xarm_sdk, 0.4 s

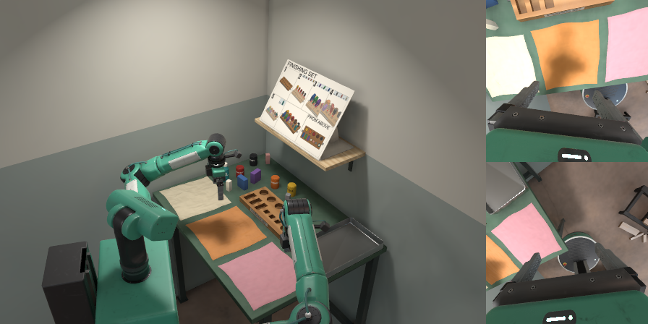R 534 69 267, 0 0 -100, 0 -100 0, 110. L 375 562 236, 0 0 -100, 0 -100 0, 110. Base. Camera 148 -921 1321, 18 82 -54, 97 -23 -1
right.set_servo_cartesian([533.6, 68.7, 266.8, 179.9, 0.1, 0.0])
right.set_gripper_position(850)
left.set_servo_cartesian([375.2, 561.8, 235.6, 179.9, 0.1, 0.0])
left.set_gripper_position(850)
base.move(0.0, 0.0, 0.0)

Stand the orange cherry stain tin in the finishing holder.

right.set_servo_cartesian([534.0, 68.7, 266.5, 180.0, 0.1, 0.0])
left.set_servo_cartesian([375.5, 562.0, 235.6, 179.9, 0.1, 0.0])
base.move(22.0, 109.6, -5.4)
